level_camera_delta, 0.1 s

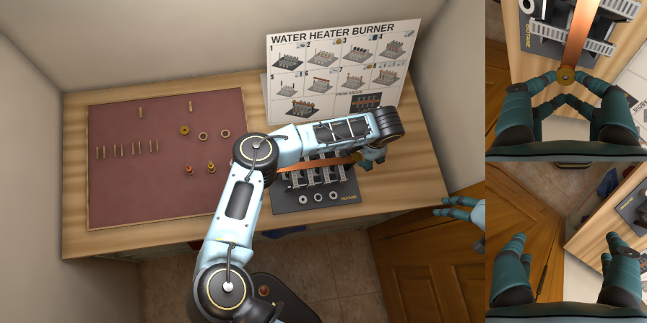R 515 836 110, 0 100 0, -74 0 67, 112, tips 19 -66 131, 19 66 131, -19 66 131, -19 -66 131. L 336 952 324, 10 99 4, -39 0 92, 22, tips 19 18 130, 19 -20 131, -19 -5 125, -19 4 125. Base. Camera 1077, 0 95 30, 100 0 0

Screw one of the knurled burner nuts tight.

R500500500 L500500498500508500485t499470485i500543472m500525482r500475482 B500500500
